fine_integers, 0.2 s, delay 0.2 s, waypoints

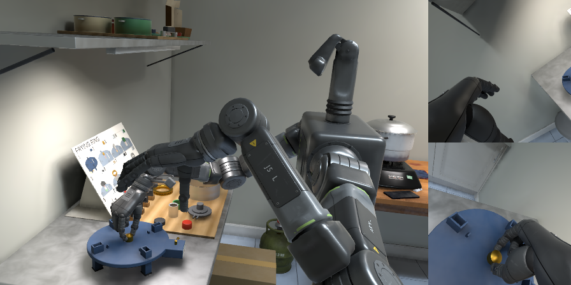R 552 61 935, 0 0 -100, 50 86 0, 9, tips 11 29 125, 20 62 126, 6 45 70, -10 41 62, -22 40 56. L 372 364 1222, 30 0 -95, -95 0 -30, 96, tips 15 12 123, 21 -106 124, 4 -106 125, -13 -107 122, -28 -104 102. Base. Camera 182 963 1510, 13 -95 -28, -99 -16 5
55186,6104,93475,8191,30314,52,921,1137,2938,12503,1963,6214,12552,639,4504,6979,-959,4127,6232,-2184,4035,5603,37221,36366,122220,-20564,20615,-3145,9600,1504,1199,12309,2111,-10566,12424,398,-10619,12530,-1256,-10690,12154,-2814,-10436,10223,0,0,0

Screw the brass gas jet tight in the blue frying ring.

55124,6081,93544,8196,30299,-66,930,1717,2749,12435,1466,6538,12529,639,4497,6892,-959,4124,6196,-2169,4036,5612,37197,36362,122241,-20548,20601,-3158,9600,1501,1195,12310,2112,-10563,12425,398,-10617,12531,-1257,-10691,12154,-2815,-10435,10223,-22,-14,-1
